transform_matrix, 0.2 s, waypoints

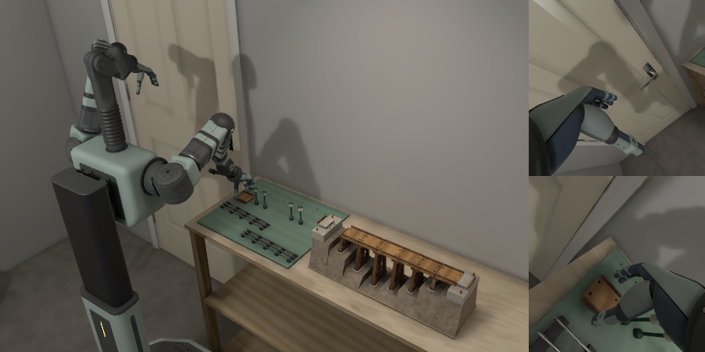R 569 -51 893, 0 0 -100, 100 -6 0, 72, tips 13 -3 105, 20 82 105, 5 82 106, -8 34 56. L 482 328 1309, 0 0 -100, -100 0 0, 81, tips 13 10 103, 18 -89 104, 3 -89 105, -11 -90 102. Base. Camera -821 -1270 2092, 67 53 -52, 59 -80 -6
right matrix: 0.063 0.998 0.004 0.569 0.998 -0.063 -0.003 -0.051 -0.002 0.004 -1.000 0.893; gripper: 0.072; thumb: 0.013 -0.003 0.105; index: 0.020 0.082 0.105; middle: 0.005 0.082 0.106; ring: -0.008 0.034 0.056
left matrix: 0.000 -1.000 -0.001 0.482 -1.000 0.000 -0.001 0.328 0.001 0.001 -1.000 1.309; gripper: 0.081; thumb: 0.013 0.010 0.103; index: 0.018 -0.089 0.104; middle: 0.003 -0.089 0.105; ring: -0.011 -0.090 0.102
base: 0.000 0.000 0.000

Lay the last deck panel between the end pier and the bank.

right matrix: 0.062 0.998 0.001 0.569 0.998 -0.062 -0.003 -0.052 -0.003 0.002 -1.000 0.893; gripper: 0.073; index: 0.020 0.081 0.105; middle: 0.005 0.083 0.105
left matrix: 0.000 -1.000 0.001 0.482 -1.000 0.000 0.000 0.328 0.000 -0.001 -1.000 1.309
